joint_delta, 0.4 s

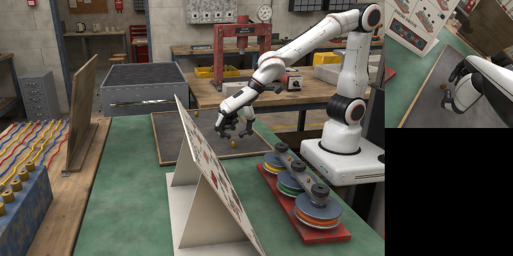R joints -12 -7 123 -26 34 17, 563 100 44, -1 0 -100, 100 -2 -1, 14, tips 24 42 155, 25 92 157, 9 62 106, -14 57 94, -30 55 85. Torso joints 347. Base. Camera 854 1091 501, -12 -92 -37, -99 14 -3

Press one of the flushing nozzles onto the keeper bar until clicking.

R498506500494492512499t500500500i499500500m500500500r500500499l500500499 B500500500
